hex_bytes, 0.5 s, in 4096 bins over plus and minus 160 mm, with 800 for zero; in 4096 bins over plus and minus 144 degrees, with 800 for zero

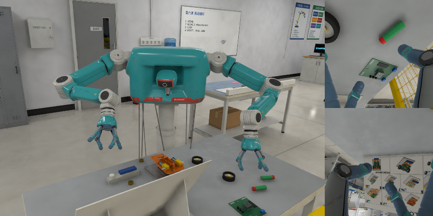R -221 448 891, 3 78 -62, 88 -32 -36, 32, tips 0 -23 123, 96 0 109, 0 23 123, -92 0 112. L 391 544 912, 2 95 -33, 96 8 27, 76, tips 0 45 123, 96 0 109, 0 -44 124, -95 0 110. Base. Camera 1498, 1 30 95, 100 -2 0

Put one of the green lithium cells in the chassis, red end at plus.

800800800800800800BD38008008008008008008008008008008008007019C58E47D78968225A1800800800800800800800800800800800800800800800
